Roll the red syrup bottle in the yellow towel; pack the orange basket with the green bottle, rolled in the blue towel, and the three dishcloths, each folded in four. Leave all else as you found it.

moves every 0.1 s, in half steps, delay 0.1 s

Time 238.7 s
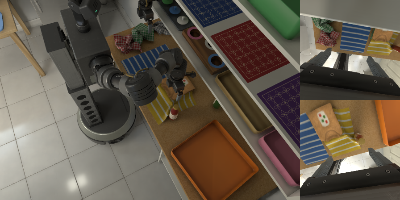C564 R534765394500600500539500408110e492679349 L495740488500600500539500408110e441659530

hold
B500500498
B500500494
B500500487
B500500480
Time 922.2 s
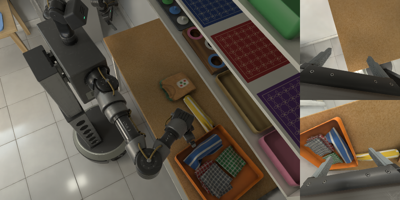C564 R553787337531595501455514588110e500712287 L444794546542590509498511401110e365710570

R495502506
hold
hold
hold
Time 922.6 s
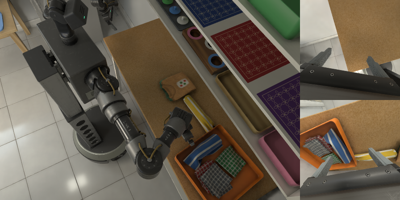C564 R552787338531595501455513588110e500712287 L444794546542590509498511401110e365710570

hold
hold
hold
hold
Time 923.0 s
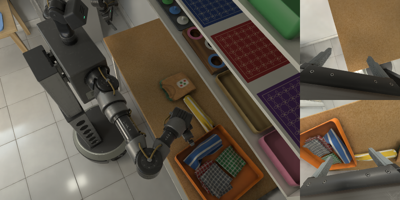C564 R552787338531595501455513588110e500712287 L444794546542590509498511401110e365710570

hold
hold
hold
hold
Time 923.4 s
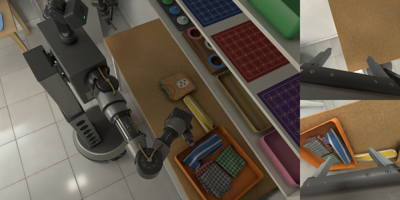C564 R552787338531595501455513588110e500712287 L444794546542590509498511401110e365710570

done
